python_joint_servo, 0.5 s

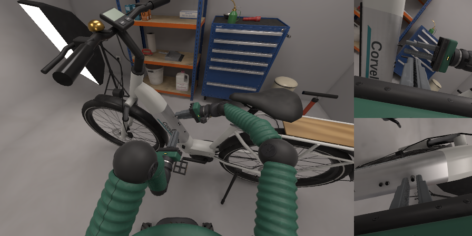R joints 24 59 43 63 33 52 168, 697 -9 689, 28 85 -45, 1 46 89, 17. L joints -28 41 -3 135 11 -92 28, 572 6 677, 96 -26 11, -28 -85 45, 3. Torso joints 244. Base. Head 0 44. Camera 116 -1 1235, 72 0 -70, 0 -100 0
right.servo_j([0.422, 1.027, 0.745, 1.101, 0.577, 0.902, 2.932])
right.gripper.move(0.017)
left.servo_j([-0.492, 0.709, -0.054, 2.359, 0.187, -1.600, 0.486])
left.gripper.move(0.003)
torso.move(0.244)
base.move(0.000, 0.000, 0.000)
head.move(0.001, 0.769)

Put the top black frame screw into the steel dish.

right.servo_j([0.412, 1.035, 0.742, 1.089, 0.575, 0.903, 2.934])
left.servo_j([-0.492, 0.710, -0.055, 2.358, 0.187, -1.600, 0.487])
left.gripper.move(0.000)
head.move(0.000, 0.769)
